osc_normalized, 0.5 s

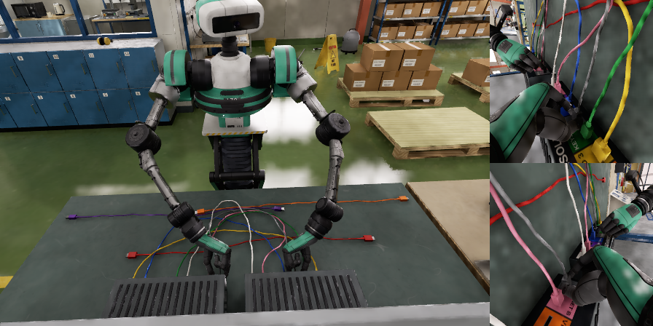R 631 -54 47, 70 2 -72, -15 98 -12, 3, tips 19 35 124, 15 62 126, 7 45 63, -10 44 55, -23 42 51. L 638 181 47, 70 -1 -71, 19 97 17, 1, tips 22 -37 124, 15 -62 126, 7 -45 63, -10 -43 56, -22 -42 51. Base. Camera 1079 38 795, -81 0 -59, 2 100 -3

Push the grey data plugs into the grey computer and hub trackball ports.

[-0.011, -0.001, 0.004, 0.000, 0.000, 0.000, 0.85, 0.004, -0.055, 0.014, -0.008, 0.058, 0.014, 0.000, 0.000, 0.000, 0.000, 0.000, 0.000, -0.006, 0.003, 0.003, -0.032, -0.014, 0.006, 0.000, 0.000, 0.000, 0.87, 0.013, 0.113, 0.035, -0.020, -0.128, 0.043, 0.000, 0.000, 0.000, 0.000, 0.000, 0.000, 0.000, 0.000, 0.000, 0.002, 0.001, 0.000]
